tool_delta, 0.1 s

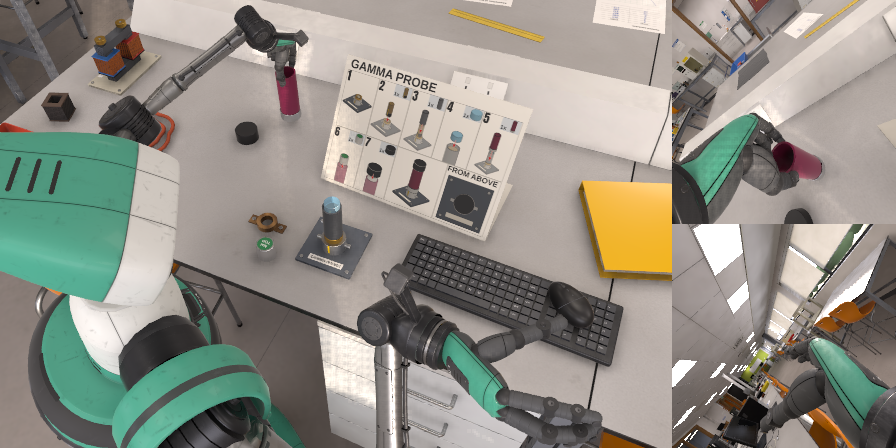R 232 581 263, 98 -17 2, 0 -10 -99, 96, tips 15 -12 123, 21 106 124, 4 106 125, -13 107 122, -28 104 102. L -150 855 1170, 1 100 0, -32 1 -95, 28, tips 14 -17 124, 14 -75 125, 7 -45 63, -10 -43 56, -22 -41 51. Base. Camera 1019, -3 78 63, 100 4 0

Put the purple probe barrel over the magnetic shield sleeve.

R500501500 L530543479499500497485t502468491i505532490m500501500r500500500l501501501 B500500500
